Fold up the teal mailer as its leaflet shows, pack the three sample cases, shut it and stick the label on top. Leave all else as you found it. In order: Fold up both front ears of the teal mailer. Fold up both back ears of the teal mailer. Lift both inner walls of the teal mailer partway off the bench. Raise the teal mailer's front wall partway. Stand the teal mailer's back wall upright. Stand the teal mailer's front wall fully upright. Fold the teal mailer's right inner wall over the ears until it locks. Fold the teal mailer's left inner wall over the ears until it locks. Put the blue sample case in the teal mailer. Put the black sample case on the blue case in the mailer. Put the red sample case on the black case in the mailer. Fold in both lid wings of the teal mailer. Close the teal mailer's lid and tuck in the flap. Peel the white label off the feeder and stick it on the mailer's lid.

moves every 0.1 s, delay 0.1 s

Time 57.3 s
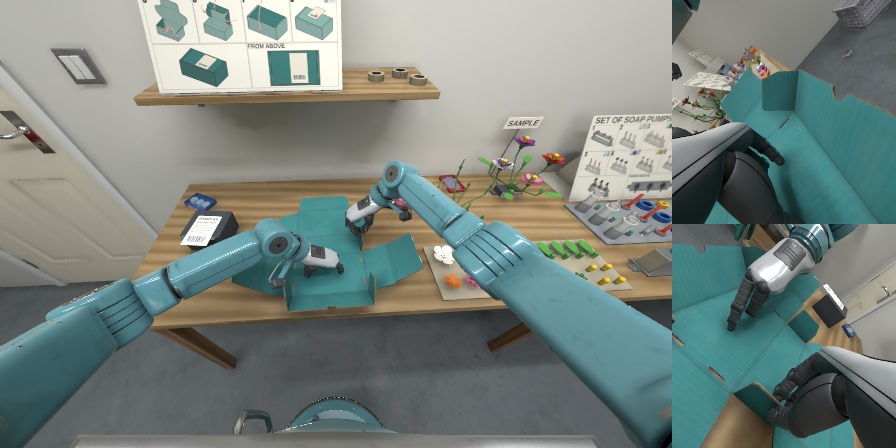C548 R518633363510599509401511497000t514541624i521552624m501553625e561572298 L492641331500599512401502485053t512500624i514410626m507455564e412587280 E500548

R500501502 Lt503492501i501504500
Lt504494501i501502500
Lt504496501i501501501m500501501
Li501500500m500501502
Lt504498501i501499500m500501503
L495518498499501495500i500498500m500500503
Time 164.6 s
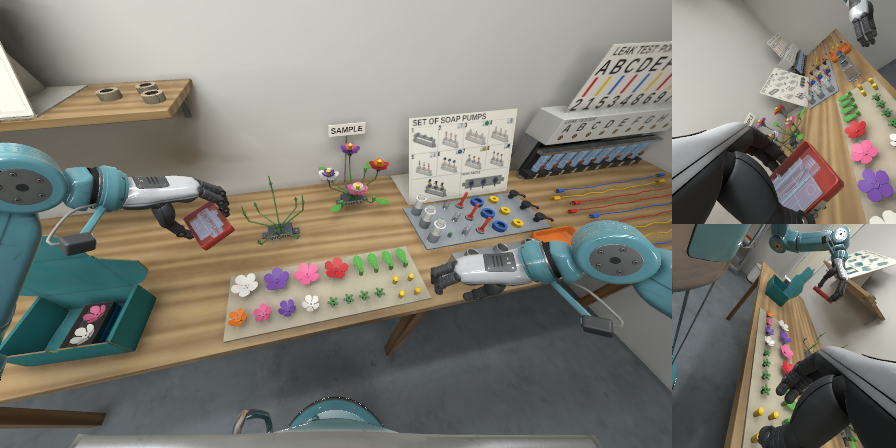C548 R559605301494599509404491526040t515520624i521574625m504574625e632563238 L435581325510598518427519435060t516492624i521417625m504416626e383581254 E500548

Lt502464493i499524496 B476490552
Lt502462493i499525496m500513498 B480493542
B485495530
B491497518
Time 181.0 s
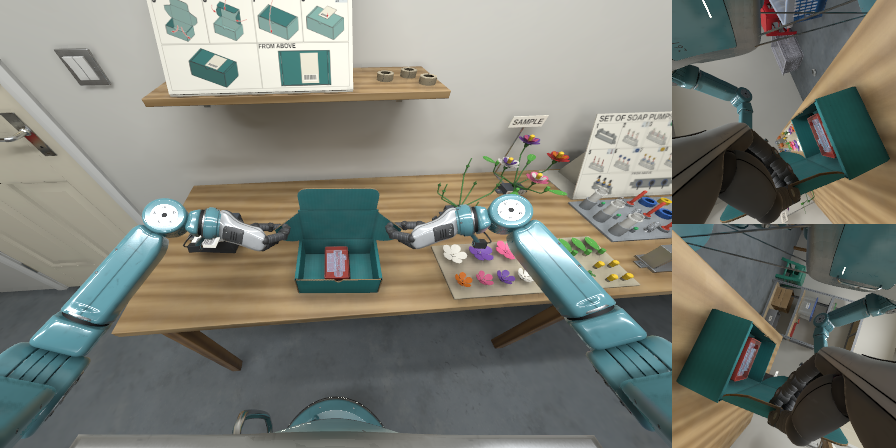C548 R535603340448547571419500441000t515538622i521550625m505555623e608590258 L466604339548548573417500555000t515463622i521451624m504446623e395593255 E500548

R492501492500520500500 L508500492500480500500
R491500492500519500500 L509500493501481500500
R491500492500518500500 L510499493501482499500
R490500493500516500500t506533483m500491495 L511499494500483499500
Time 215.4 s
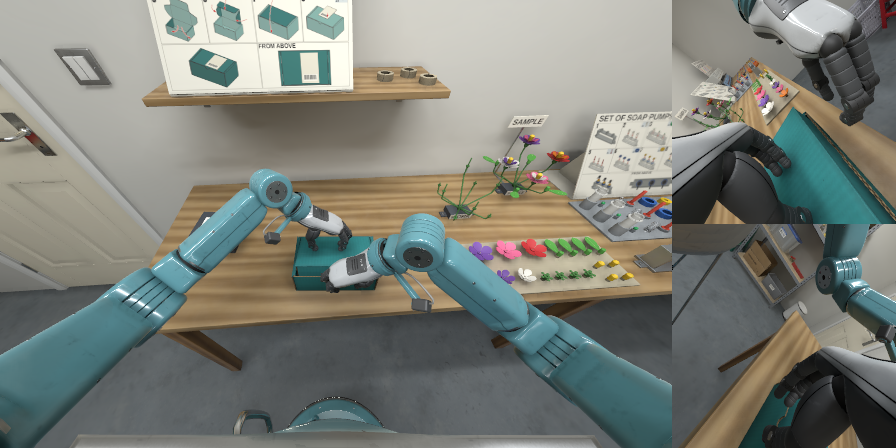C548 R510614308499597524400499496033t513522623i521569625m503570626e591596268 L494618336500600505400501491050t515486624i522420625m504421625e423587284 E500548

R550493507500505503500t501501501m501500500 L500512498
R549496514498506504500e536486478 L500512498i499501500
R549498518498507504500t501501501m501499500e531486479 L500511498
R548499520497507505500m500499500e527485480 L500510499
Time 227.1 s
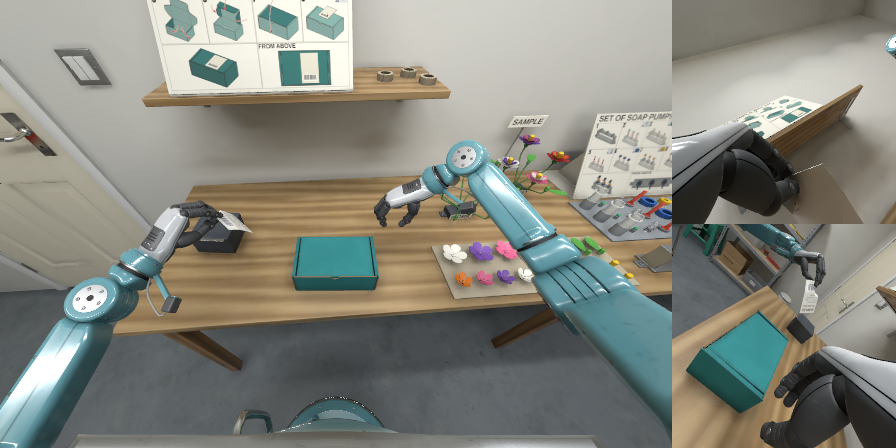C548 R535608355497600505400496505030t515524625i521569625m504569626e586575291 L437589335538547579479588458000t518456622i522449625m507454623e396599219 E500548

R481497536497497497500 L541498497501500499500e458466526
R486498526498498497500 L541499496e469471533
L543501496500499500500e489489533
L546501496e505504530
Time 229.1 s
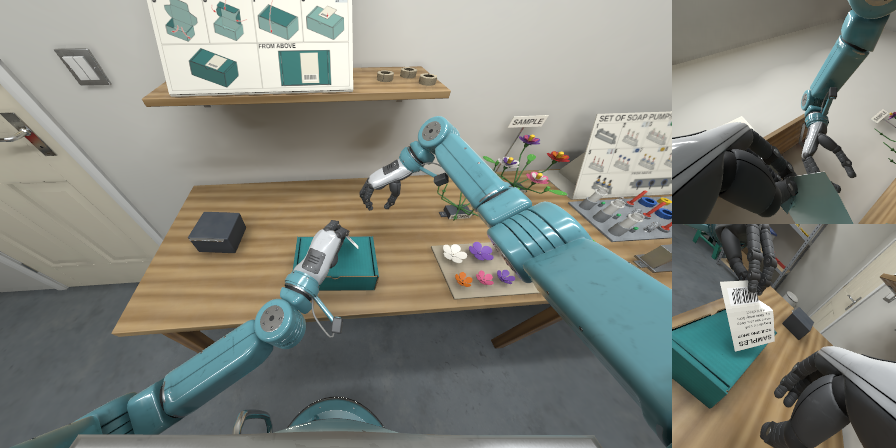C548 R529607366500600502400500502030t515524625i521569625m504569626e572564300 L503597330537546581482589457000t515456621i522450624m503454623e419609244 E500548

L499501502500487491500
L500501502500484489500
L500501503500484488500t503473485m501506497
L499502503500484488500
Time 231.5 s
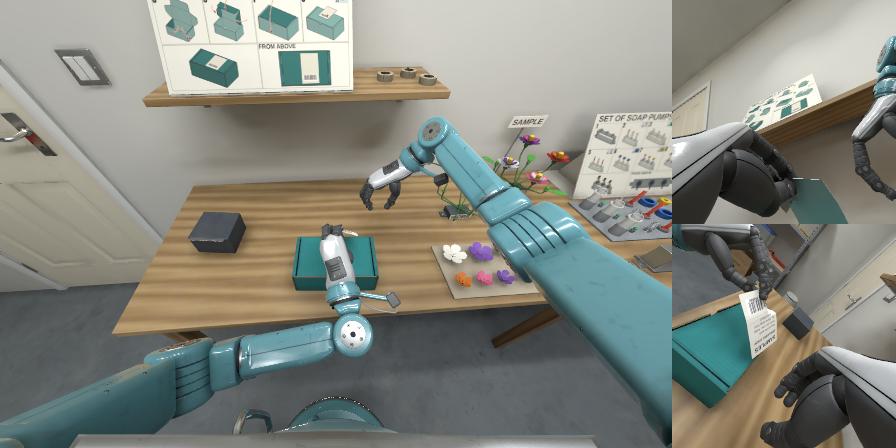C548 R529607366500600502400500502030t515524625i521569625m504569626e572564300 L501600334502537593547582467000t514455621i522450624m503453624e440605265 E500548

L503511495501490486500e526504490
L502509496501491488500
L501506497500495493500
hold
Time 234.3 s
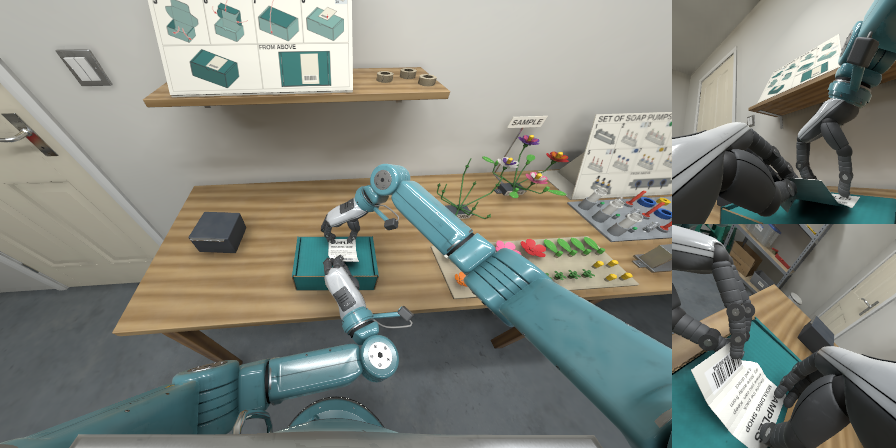C548 R503622348500600503400500502031t516523624i521569625m504568625e567581292 L502618326496546589566568468000t515455621i521450624m503453623e451608258 E500548

Ri499500501 Lt503485493i498519490m501504498
L500501500t501497499i500503499m500501500
L500499500t500501500i500499500m500499500
Rt499504499 L500498501t500502500i500499500m500499500
R502513500m500502500 L500497501t500502500i500499499m500498499
Rt499505499i500501500 L500498501t500502500i500498499m500498499
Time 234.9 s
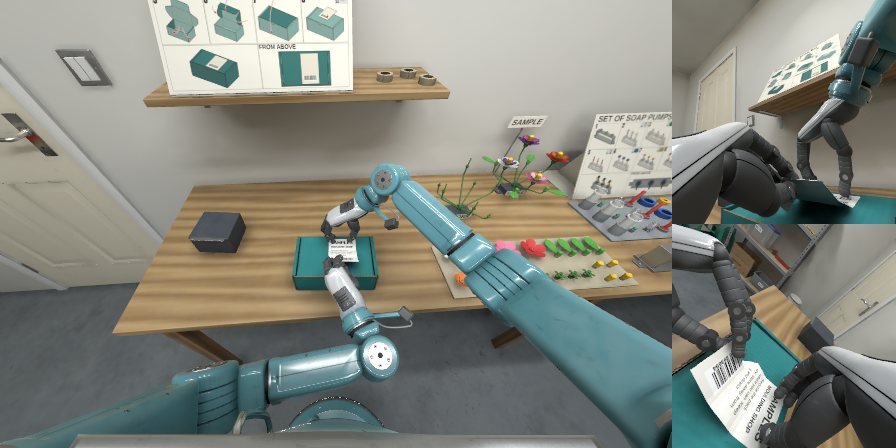C548 R503622348500600502400500502031t515522624i521568626m504569625e567582292 L502617326496547588565568467000t514457622i522447625m503450624e450608258 E500548

Ri500502500 Lt500509501i500492500m499488500
Rt499506500m500502501 Lt501515502i500489501m500486500
Lt502517502m501488501
Ri500499500m501500500 Lt503517502m501495501
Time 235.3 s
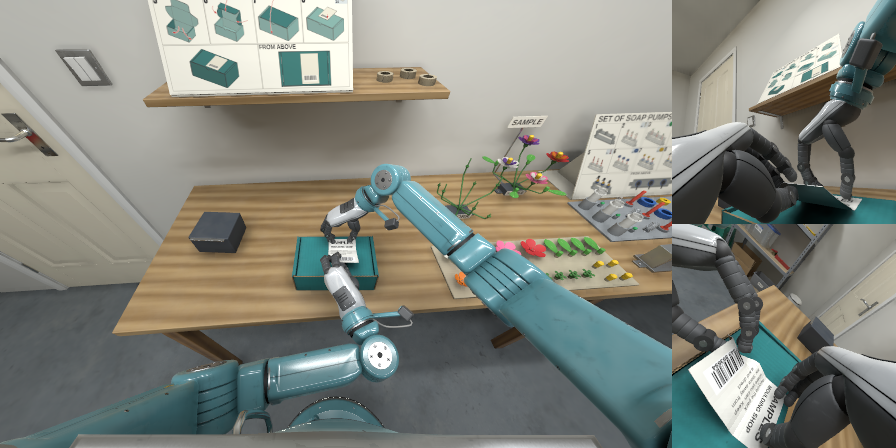C548 R503622348500600502400500502032t515523625i521569625m504570625e567582292 L502617325495546588566568468012t512465622i522439625m503438624e450608258 E500548

Rt501509498i500496499m500497499 Lt504514502
Rt501511498i500495499 L502501500t505511502
Rt501508498i500497499 L502500498
Ri499498500 L502500497t506506501
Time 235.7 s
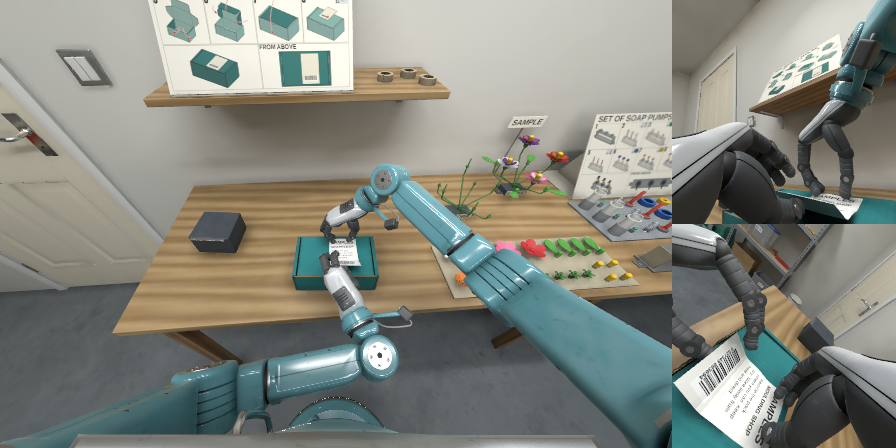C548 R502622348500600502400500502025t515527624i522567624m504568624e567582292 L502617325495546588565568468026t513476624i522436625m504435625e450608257 E500548

Rt501502500i499499501m500500501 L502501496t505504501
Ri499500501 L502501495t504502501
L502500493t502498500e500500500
Rt501500500i500501500 L501500494t498492499
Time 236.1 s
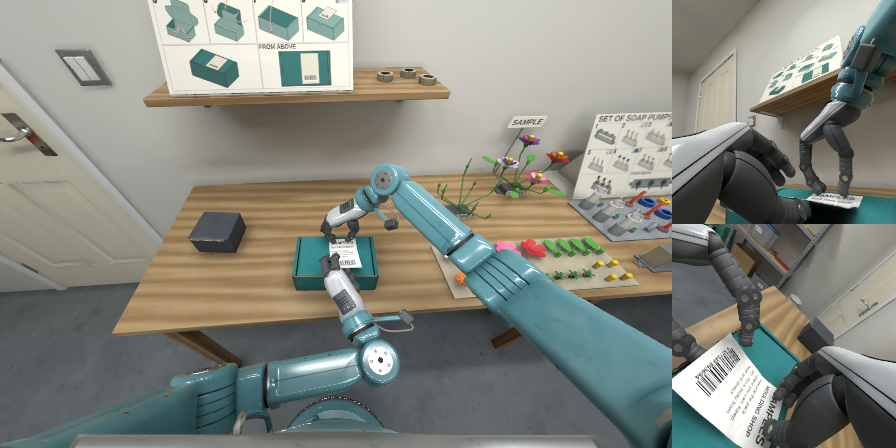C548 R502622348499600502400499502023t515528623i521566625m504568625e567582292 L502617323496546588565568467029t518480625i522436625m504435625e450608257 E500548

Rt500499500i500501500m500501500 L500500495t497491499
L500501494
Rt500498501i500502501 L500501494
hold
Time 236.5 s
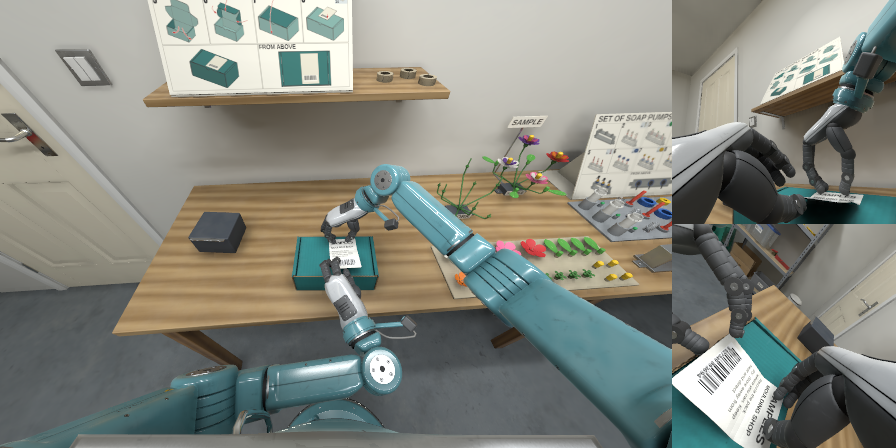C548 R502622348499600502400499502024t515528623i521566624m504568625e567582292 L502617320496546588565568467021t515471624i522436625m504435625e450609256 E500548

hold
hold
Rt500497501
hold
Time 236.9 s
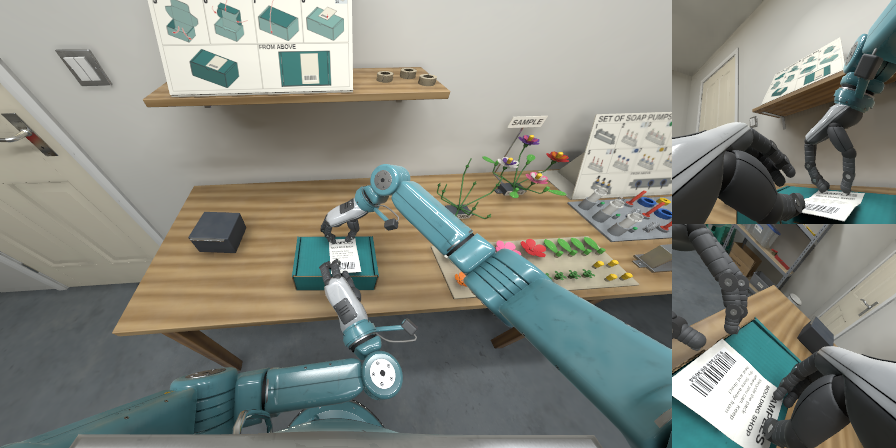C548 R502622348500600502400499502024t515528623i521566625m504568625e567582292 L502617319496546588565568467020t515471624i522436625m504435625e450609256 E500548

L500501502
hold
L500501502
hold
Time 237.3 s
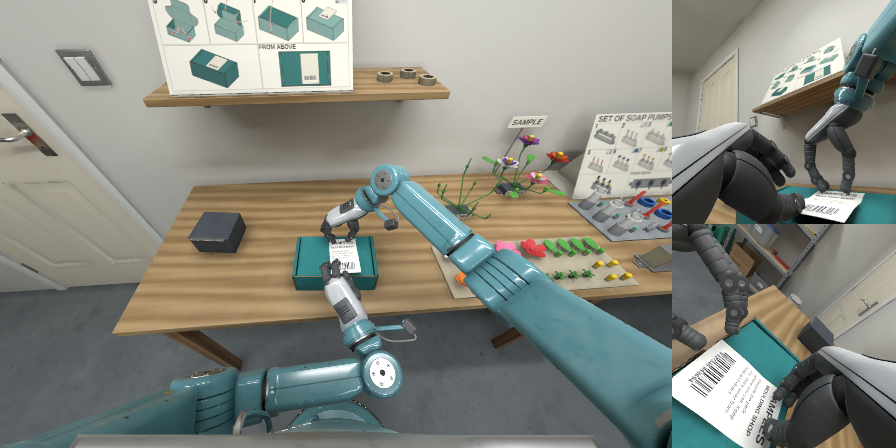C548 R502622348500600502400500502024t515528623i521566625m504568625e567582292 L502617319496546588565568467020t515471624i522436625m504435625e450609256 E500548

hold
L491497500e492503495
L481494499499501501500e480506489
L470492500500505504500e463507485
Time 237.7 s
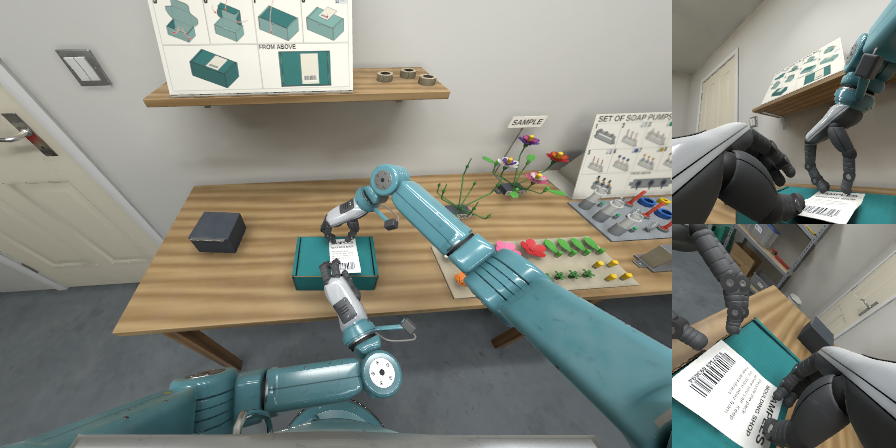C548 R502622348499600502400499502024t515528623i521566625m504568625e567582292 L500616319496547588565568467020t515471624i522436625m504435625e446610253 E500548

R503510499 L463492502500510509500e448504489
R503502498 L459491503501512511500e438496496
R502494495 L459491503501513512500e435488501
R502491487i500502500 L460492505501514512500e435481503
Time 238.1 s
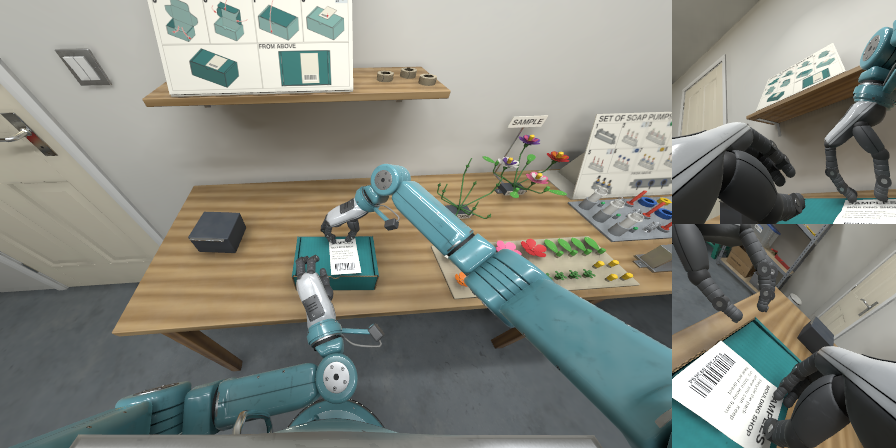C548 R503622347500600502400500502026t515526624i521567625m504569625e568582291 L485612319502547588551575459020t515471624i522436625m504435625e422609250 E500548

R501493481t500498500i500502500m500501500 L460495506501514512500e436475503
R500503485 L459497509501513512500e439468502
R500511493 L459497510500513512500
R500513498 L460497511500513512500
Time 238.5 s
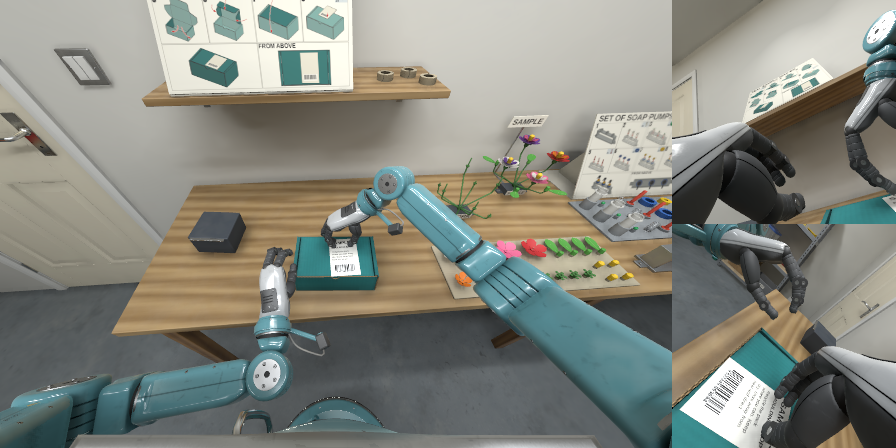C548 R503621341500600502400500502030t515524624i521569625m504570625e572585288 L468610322512547587528583451020t515471624i522436625m504435625e396596251 E500548

R500511499 L460497510500513512500
R500510500 L459498511501514512500
R501508499 L459498512501514512500
R501501498t501501501m500500501 L460498512500514512500
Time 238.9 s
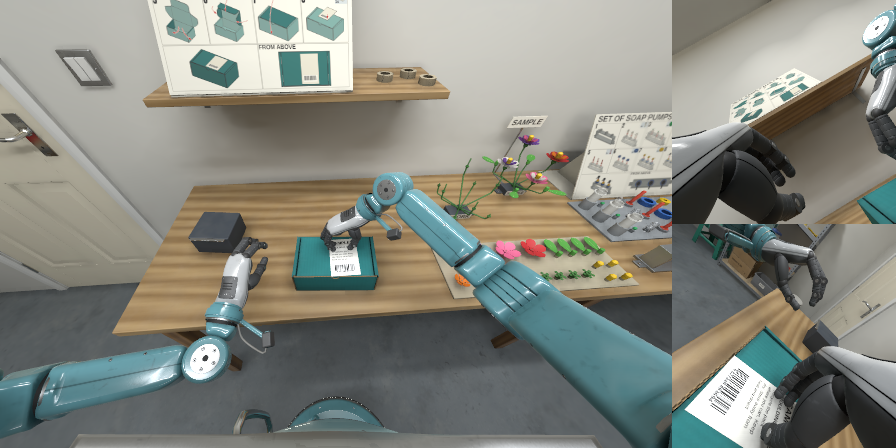C548 R503623341500600503400500502031t515523624i521568625m504569625e571585289 L452609326520550584503586449020t515471624i522436625m504435625e378577248 E500548

R501493495 L463497511500512511500
R501487486t501501500 L476498506500508507500
R500487480 L491499502
R500502484
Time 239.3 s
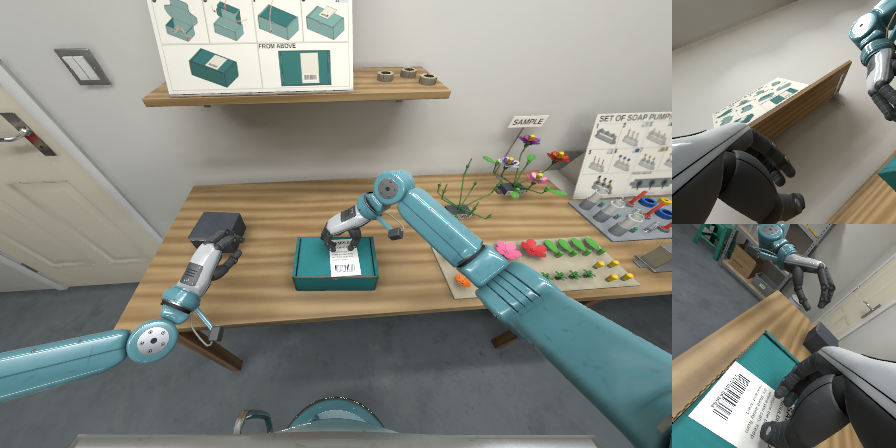C548 R503619337500600502400500502030t515525625i521569625m504570626e574586287 L440608329526553581484585449020t515471624i522436625m504435625e371566245 E500548

R500515493m500500499
R500518498
R500513499
R501509499
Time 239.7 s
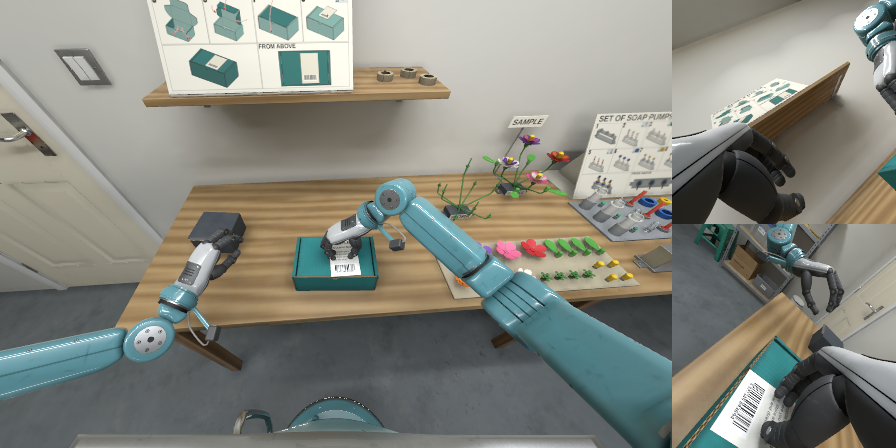C548 R503623334500600502400500502030t516524624i521569625m504569625e575588285 L440608329526553581484585449020t515471624i522436625m504435625e371566245 E500548

R501508499
R501501498
R501492494
R500487486
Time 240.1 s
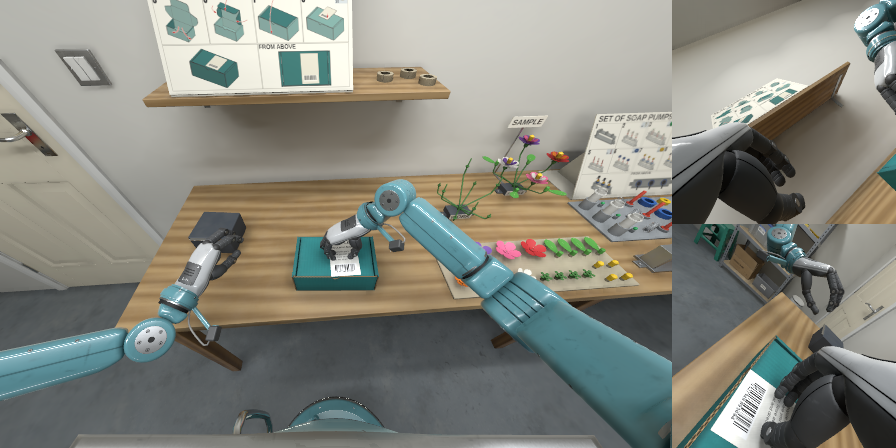C548 R503622333500600502400500502030t515525624i521569625m504569625e576588284 L440608329526553581485585449020t515471624i522436625m504435625e371566245 E500548

R500487481
R500502484
R500515492
R500518497
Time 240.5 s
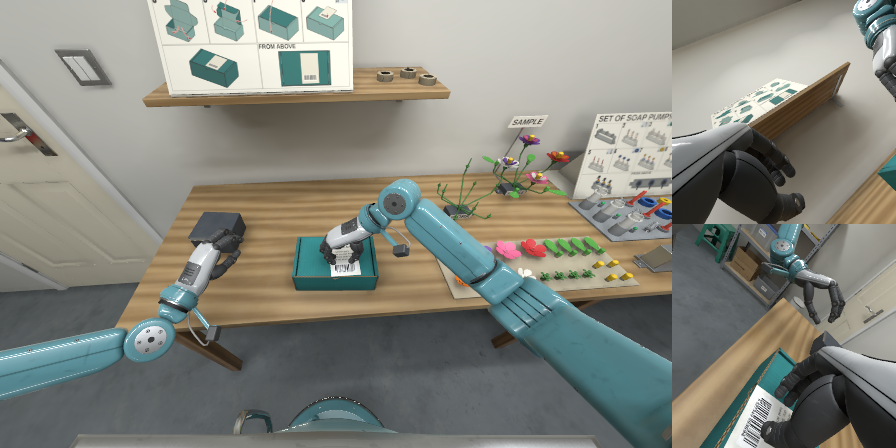C548 R503621327500600502400500502030t515525624i521569625m504569625e578591282 L440608329526553581485585449020t515471624i522436625m504435625e371566245 E500548

R500513500
R500509500
hold
Rt499500500
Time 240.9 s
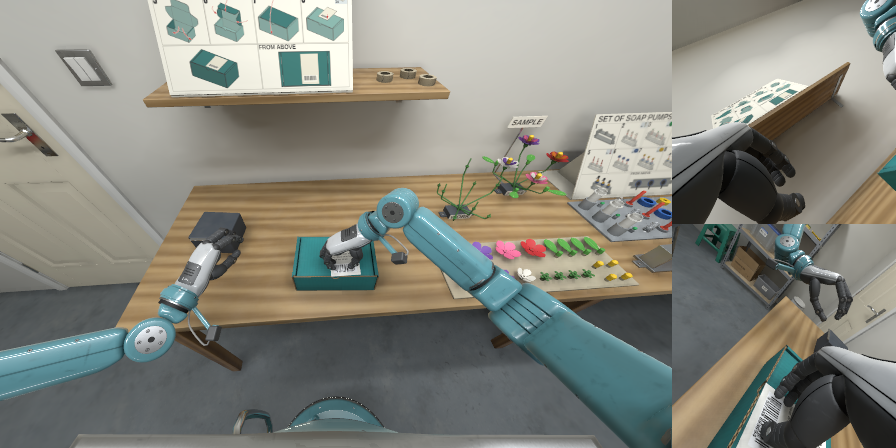C548 R503623327500600502400500502030t515524624i521569625m504569625e578591282 L440608329526553581485585450020t515471624i522436625m504435625e371566245 E500548

hold
Rm500500501
Rt499501501
hold
R504500500
R507483499
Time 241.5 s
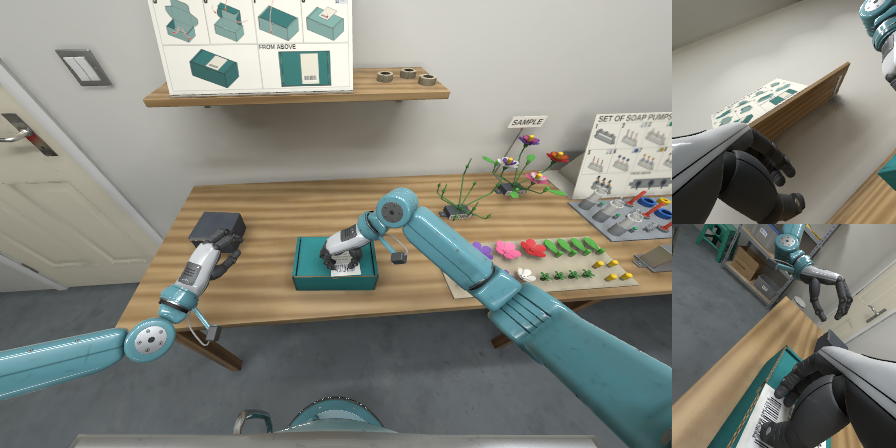C548 R504623327501600502400501502029t515525625i521569625m504569625e578591282 L440608329526553581485585449020t515471624i522436625m504435625e371566245 E500548

R517473498501501502500
R531477495503504503500
R542489493504506503500t500500499
R545495493505506503500
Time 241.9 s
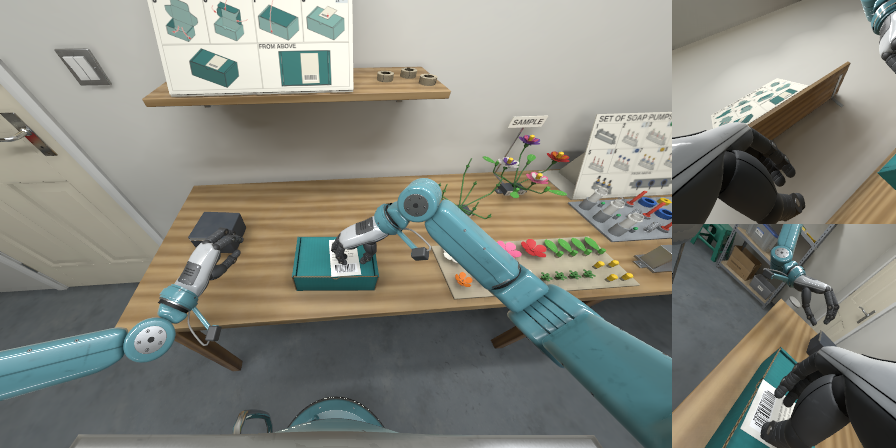C548 R515614325498600506400497507030t515525625i521569625m504569626e589590277 L440608329526553581485585449020t515471624i522436625m504435625e371566245 E500548

R545497493505505503500
R546497493504505503500
R546496493504505503500
R545497493504506503500
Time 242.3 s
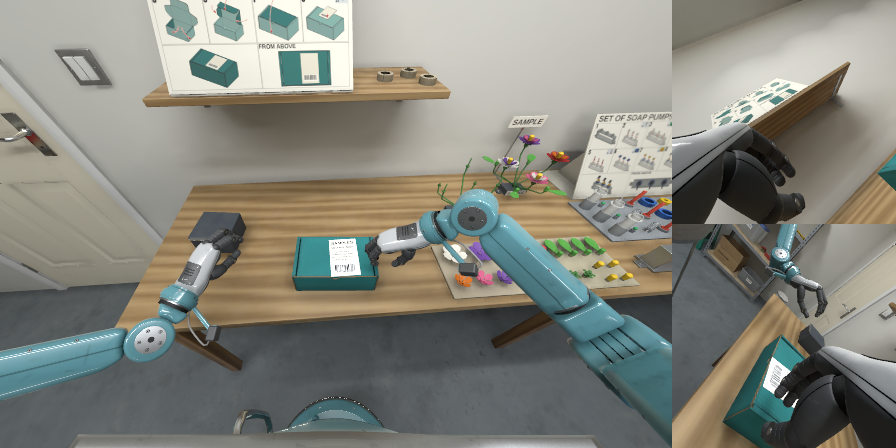C548 R534613322494599513401492514030t515525624i521569625m504569626e606588265 L440608329526553581485585449020t515471624i522436625m504435625e371566245 E500548

R545497493504506503500
R545497493504505503500
R536497495504504502500
R518499498
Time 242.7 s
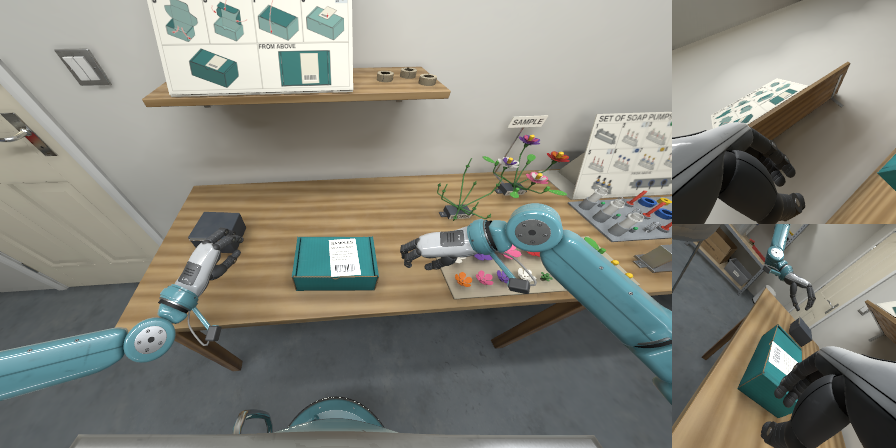C548 R551611320491598520403486521030t515525624i521569625m504569626e618582251 L440608329526553581484585449020t515471624i522436625m504435625e371566245 E500548

hold
hold
hold
hold
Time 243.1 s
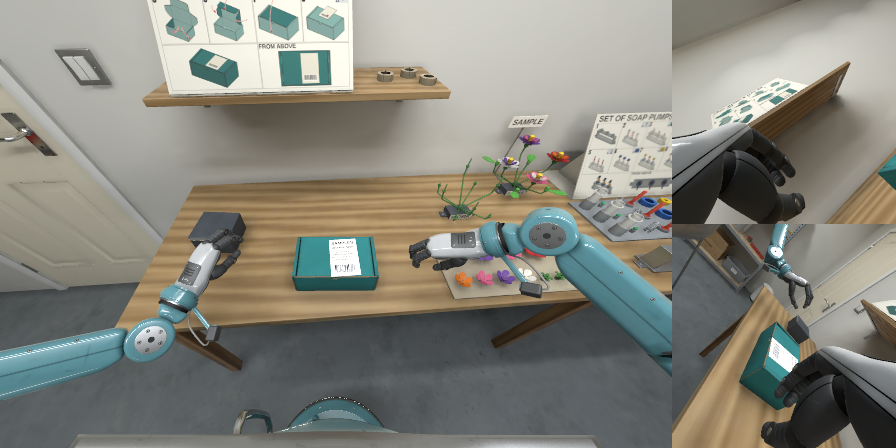C548 R552611320491597520403486521030t515525624i521569625m504569626e619581250 L440608329526553581485585449020t515471624i522436625m504435625e371566245 E500548

hold
hold
hold
hold
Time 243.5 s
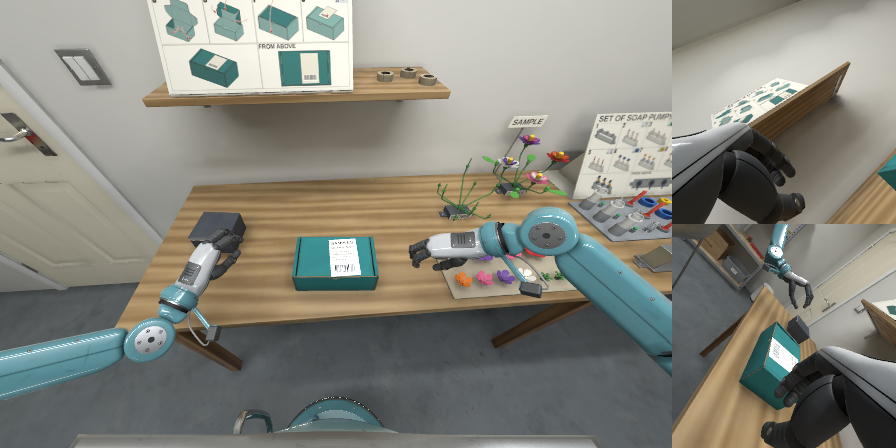C548 R552611320491598520403486521030t515525624i521569625m504569626e619581250 L440608329526553581485585449020t515471624i522436625m504435625e371566245 E500548

hold
hold
hold
hold
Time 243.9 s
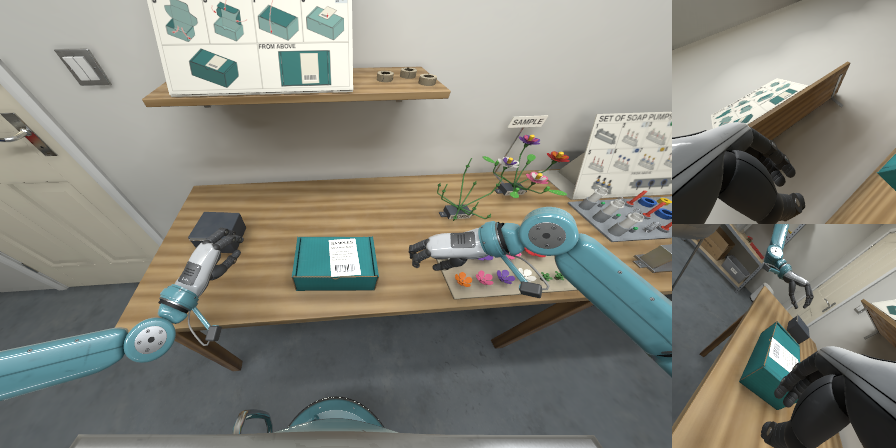C548 R552611320491598520403486521030t515525624i521569625m504569626e619581250 L440608329526553581485585449020t515471624i522436625m504435625e371566245 E500548

done
